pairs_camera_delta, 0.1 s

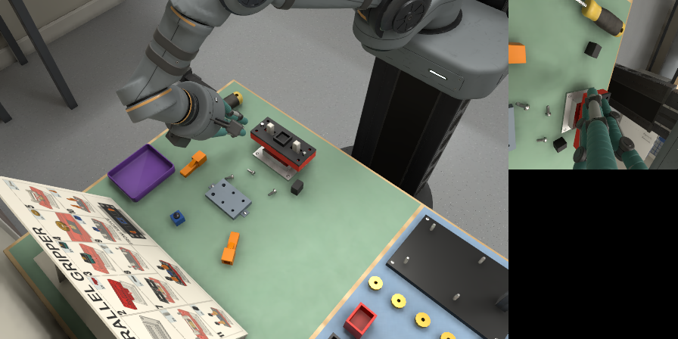R -34 -95 944, 45 7 89, -29 -93 22, 14. Base. Camera 809, -3 -57 -82

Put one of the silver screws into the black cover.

position x=+8 y=-3 z=-7 rotation rx=+10.8 ry=-1.2 rz=+16.9 grip=-3 | base forward=+0 left=+0 turn_left=+0.0
